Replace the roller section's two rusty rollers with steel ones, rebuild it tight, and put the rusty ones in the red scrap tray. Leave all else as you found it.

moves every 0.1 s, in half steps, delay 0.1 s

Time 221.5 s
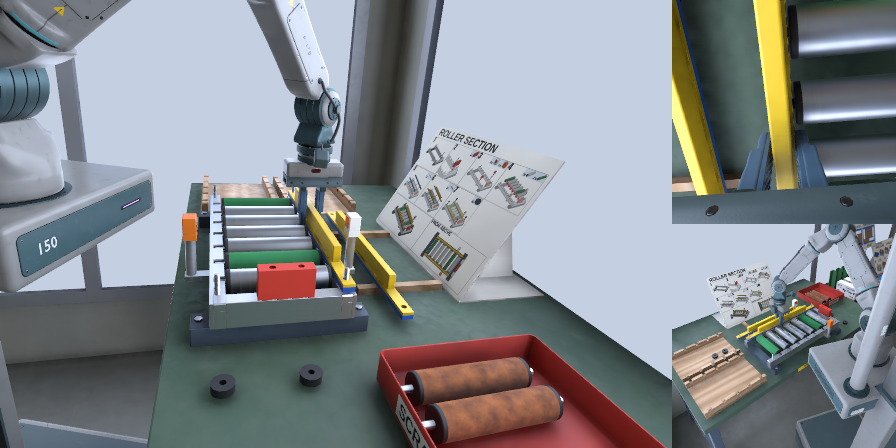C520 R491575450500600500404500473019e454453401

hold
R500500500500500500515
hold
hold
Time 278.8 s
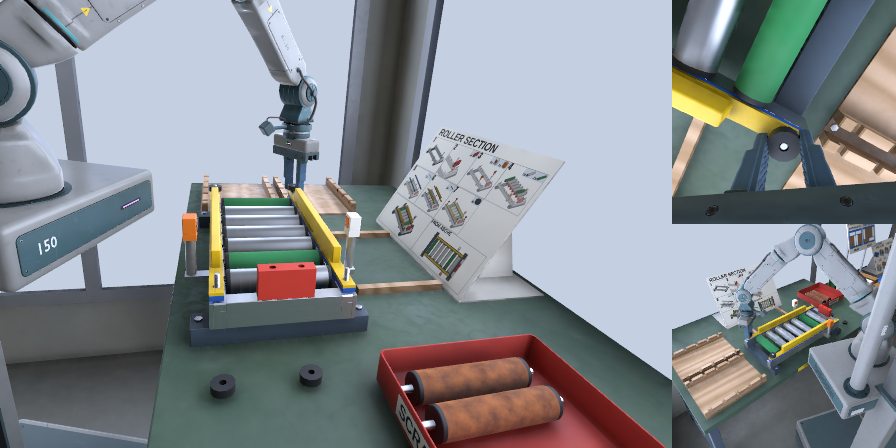C520 R479571496501600501431500572027e440453443

R497508495499626503500
R497508495499626503500
R497508495499626503500
R497508495501626502500
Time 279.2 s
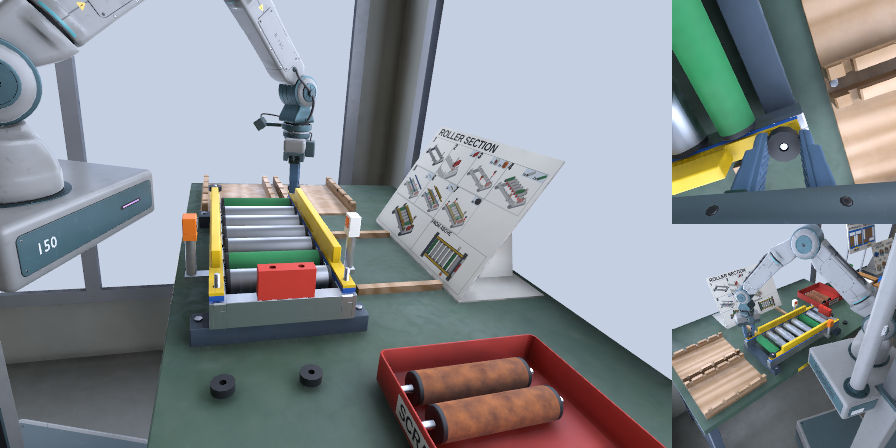C520 R479571496501600500500500600027e433452450

R497508495501626502500
R497508495501626502500
R498508496501626502500
R500508496501626502500
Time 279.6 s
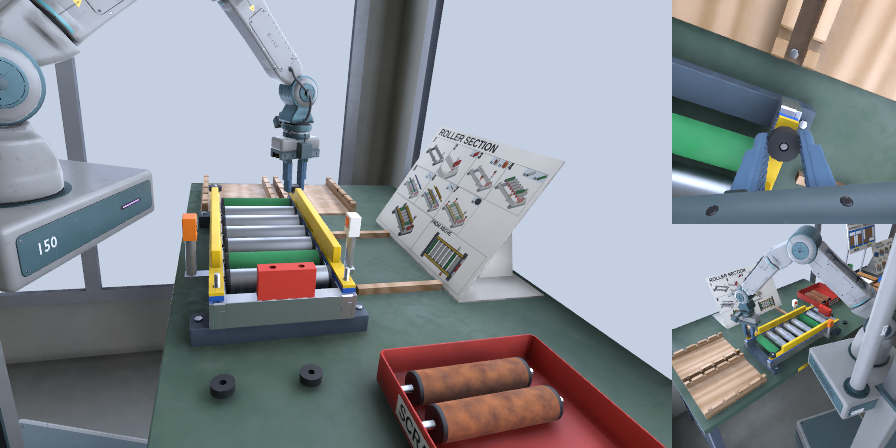C520 R478571496501600500583499556027e427453457

R500508496501626502500
R500508496498626501500
R500508496498624501500
R500508496500612500500
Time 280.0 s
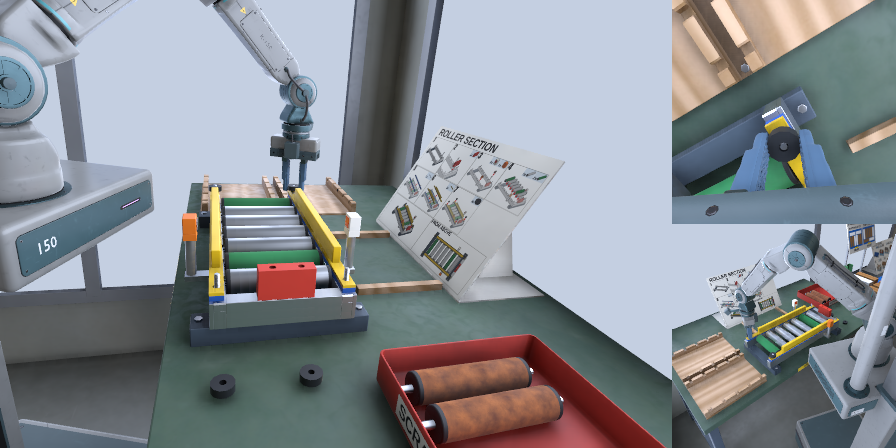C520 R478571496500600500597500474027e420455463

R502508495500592500515
R502506495500556500512
R502500499500524500500
hold
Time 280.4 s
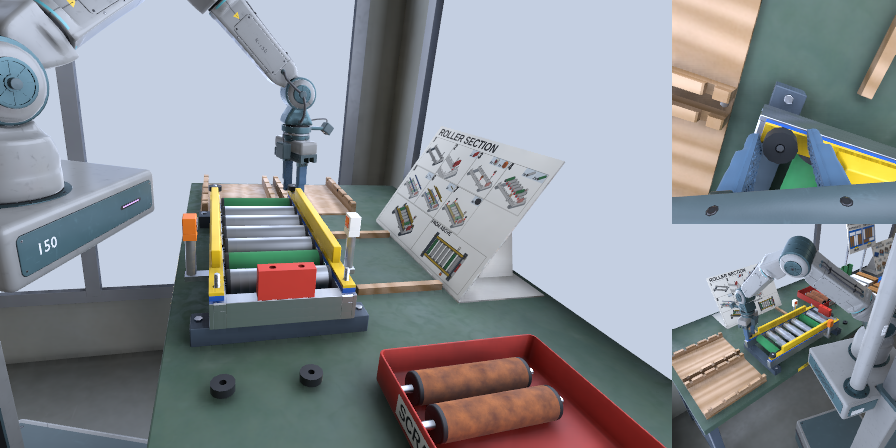C520 R478572496500600500563500422040e416458468

hold
hold
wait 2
R499498503
R498496505500492500500
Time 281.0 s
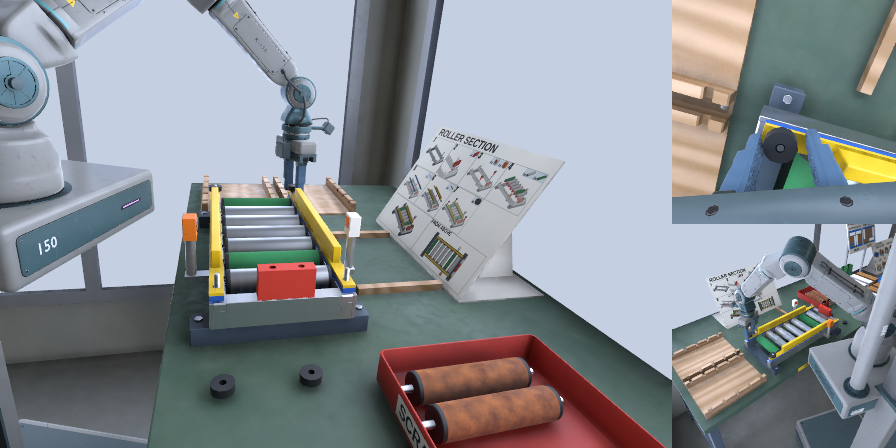C520 R478571496500600500561500421039e416457468

R497498504500452500500
R500500500500408500500
R500500500500382500500
R500498500500376500500
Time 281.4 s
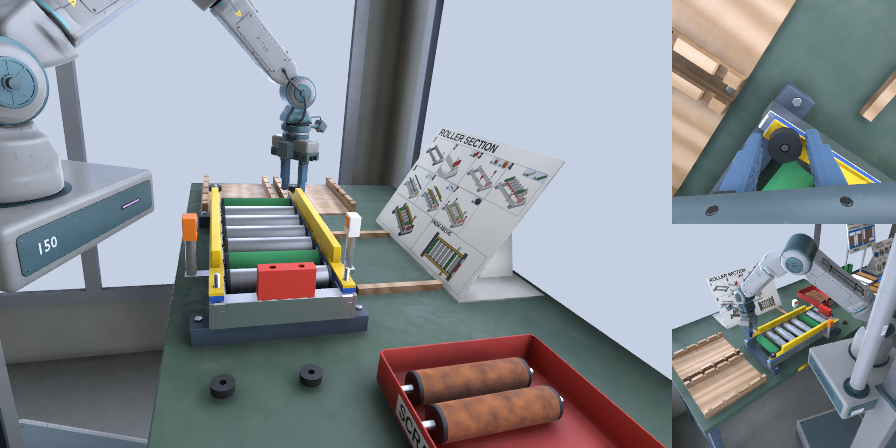C520 R478571496500600500588500452039e418456466

R498498501500376500500
R500500500500378500500
R500500500500378500500
R500500500500376500500
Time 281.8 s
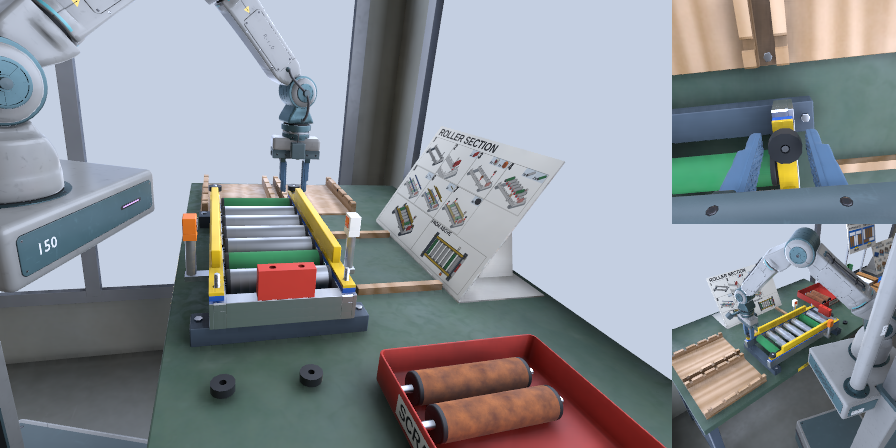C520 R478571496500600500593500536039e424454460

R500498500500376500500
R500498500500376500500
R500500500500376500500
R500500500500378500500
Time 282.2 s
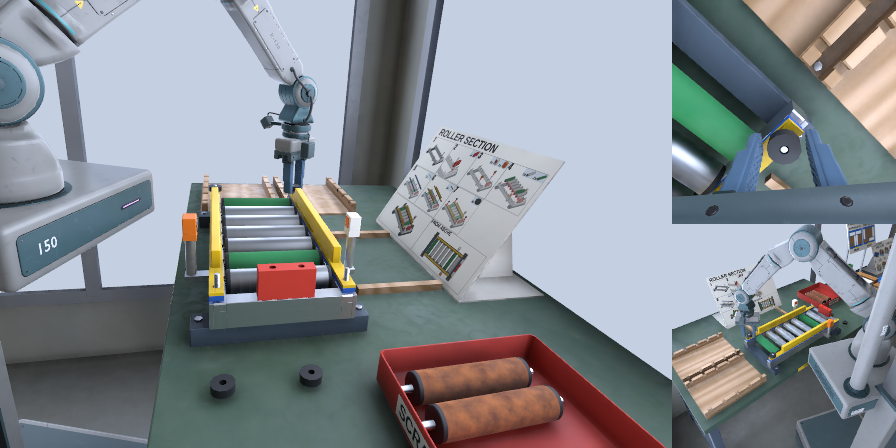C520 R478571496500600500532500595039e430453453

R500500500500378500500
R500500500500376500500
R499500498500376500500
R499500498500378500500
